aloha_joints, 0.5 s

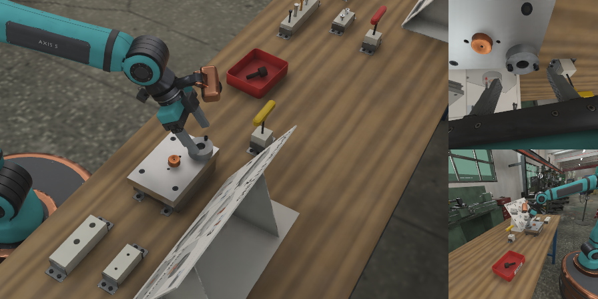R joints -46 -12 114 -4 49 8, 467 408 116, 37 32 -87, -65 76 0, 77. Camera 1228 -81 1041, -55 41 -73, 58 82 2
[-0.807, -0.213, 1.991, -0.066, 0.850, 0.135, 0.70]

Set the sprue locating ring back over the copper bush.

[-0.811, -0.209, 2.004, -0.066, 0.831, 0.140, 0.70]
